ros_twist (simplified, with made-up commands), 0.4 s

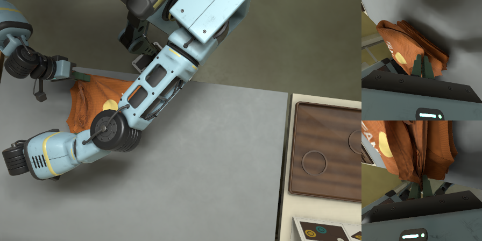R 325 26 890, -40 47 -79, 51 -60 -62, 7. L 460 145 888, -68 16 -72, 50 -61 -61, 5. Base. Camera 304 425 2002, -8 -8 -99, -69 72 0

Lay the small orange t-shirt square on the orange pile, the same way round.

right_twist: {linear: {x: 0.003, y: -0.004, z: -0.007}, angular: {x: 0.01, y: 0.01, z: 0.01}}
right_gripper: {position: 0.006}
left_twist: {linear: {x: 0.003, y: -0.004, z: -0.008}, angular: {x: 0.01, y: 0.01, z: 0.00}}
left_gripper: {position: 0.000}
cmd_vel: {linear: {x: 0.000, y: 0.000}, angular: {z: 0.000}}
